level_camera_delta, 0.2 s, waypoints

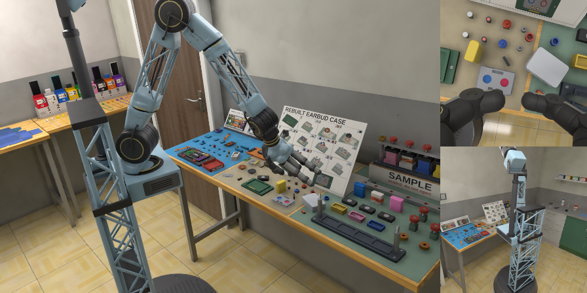R 179 706 1248, 30 93 22, 75 -8 -66, 18, tips 0 -22 158, 30 125 157, 0 19 160, -30 125 157. Camera 851, -5 41 91, 99 12 0

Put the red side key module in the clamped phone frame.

R521519471501530497501t500501500i500500500m500499500r500500500
